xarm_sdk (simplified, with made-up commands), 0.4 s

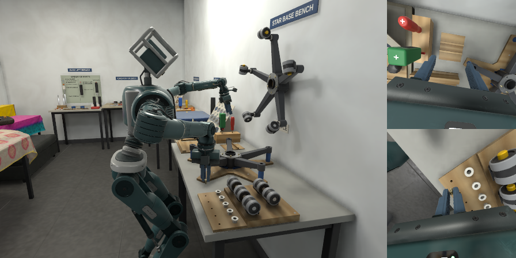R 254 -336 83, 1 0 -100, 95 -32 1, 9. L 569 320 250, 27 -1 -96, -5 -100 0, 66. Base. Camera 53 -1190 500, 17 96 -23, 99 -17 0
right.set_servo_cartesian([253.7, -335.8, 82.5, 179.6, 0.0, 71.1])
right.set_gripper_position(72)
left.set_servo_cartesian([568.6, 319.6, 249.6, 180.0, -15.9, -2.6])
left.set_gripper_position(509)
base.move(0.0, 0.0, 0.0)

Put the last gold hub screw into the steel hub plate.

right.set_servo_cartesian([297.0, -278.3, 139.9, 179.8, 0.0, 65.2])
right.set_gripper_position(3)
